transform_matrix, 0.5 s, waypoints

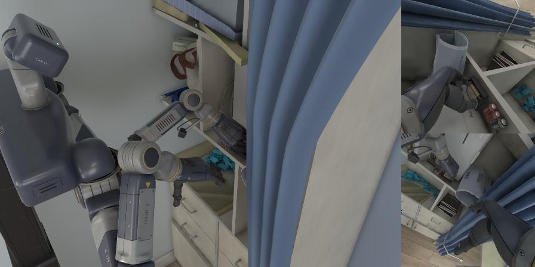R 287 -315 133, 14 0 -99, 99 0 14, 96, tips 15 -12 123, 21 106 124, 4 106 125, -13 107 122, -28 104 102. L 579 -146 39, 68 8 -73, 1 99 12, 25, tips 15 -19 125, 14 -75 126, 7 -44 74, -10 -40 66, -21 -39 59. Camera -62 -853 778, 45 67 -59, 82 -57 -2
right matrix: 0.000 0.990 0.140 0.287 1.000 0.000 -0.002 -0.315 -0.002 0.140 -0.990 0.133; gripper: 0.096; thumb: 0.015 -0.012 0.123; index: 0.021 0.106 0.124; middle: 0.004 0.106 0.125; ring: -0.013 0.107 0.122; little: -0.028 0.104 0.102
left matrix: -0.737 0.015 0.676 0.579 0.090 0.993 0.076 -0.146 -0.670 0.117 -0.733 0.039; gripper: 0.025; thumb: 0.015 -0.019 0.125; index: 0.014 -0.075 0.126; middle: 0.007 -0.044 0.074; ring: -0.010 -0.040 0.066; little: -0.021 -0.039 0.059

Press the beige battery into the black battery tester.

right matrix: 0.000 0.990 0.139 0.289 1.000 0.001 -0.003 -0.314 -0.003 0.139 -0.990 0.133
left matrix: -0.737 0.015 0.676 0.582 0.093 0.993 0.079 -0.139 -0.670 0.121 -0.733 0.048; gripper: 0.026; index: 0.018 -0.076 0.126; ring: -0.010 -0.041 0.066; little: -0.022 -0.039 0.060
